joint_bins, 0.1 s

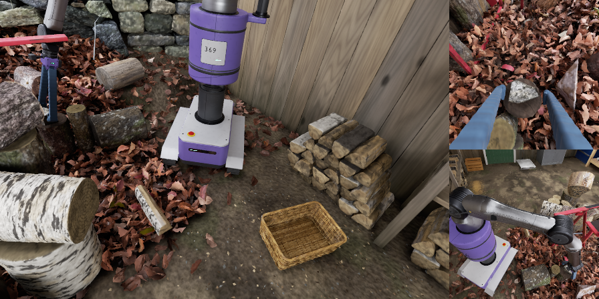R joints 80 86 67 46 17 -83, 280 -875 289, 25 -20 -95, -63 -77 0, 133. Torso joints 28. Camera 1382 108 1100, -78 1 -63, -8 99 12

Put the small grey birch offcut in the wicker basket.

128 130 125 126 129 131 179 128
